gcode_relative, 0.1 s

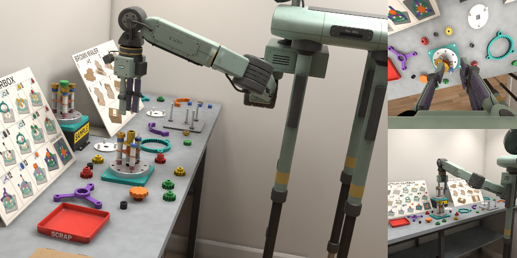R 566 414 188, 0 1 -100, -22 -97 -1, 35. Base. Camera 110 1742 600, 18 -93 -31, -97 -22 10

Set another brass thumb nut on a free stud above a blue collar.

G91 G1 X-1.0 Y-14.0 Z1.7 A0.1 B0.2 C-4.2 S34.6
